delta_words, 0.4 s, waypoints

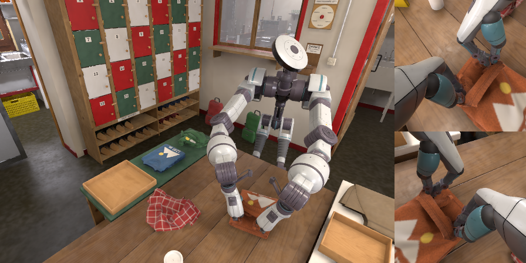R 209 848 714, 26 83 49, 2 50 -86, 0, tips 22 45 154, 31 63 155, 6 62 154. L 326 847 652, 26 83 49, 73 -50 47, 0, tips 21 -51 153, 30 -63 155, 6 -64 154. Base. Camera 902, 1 51 86, 100 -2 0

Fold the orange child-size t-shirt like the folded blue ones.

R right 0 open 16t499490499i499516500m500521501 L right 0 open 15t500518501i500484501m500486500 B500500500
